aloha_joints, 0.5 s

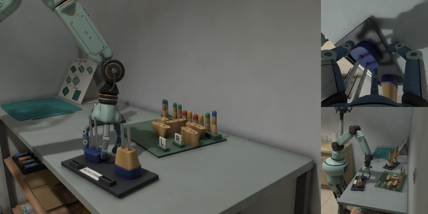R joints 24 40 104 -7 42 36, 394 -210 39, -21 -3 -98, 58 -81 -10, 88, tips 0 -59 146, 38 22 146, -45 26 147. Torso joints 313. Base. Camera 18 -1014 372, 59 78 -22, 79 -61 -3
[0.414, 0.701, 1.821, -0.126, 0.730, 0.626, 0.62, 0.000, -0.059, 0.146, 0.038, 0.022, 0.146, -0.045, 0.026, 0.147, 0.313, 0.000, 0.000, 0.000]

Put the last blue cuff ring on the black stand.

[0.415, 0.699, 1.820, -0.121, 0.733, 0.620, 0.71, 0.000, -0.059, 0.146, 0.050, 0.029, 0.146, -0.051, 0.029, 0.147, 0.313, 0.000, 0.000, 0.000]
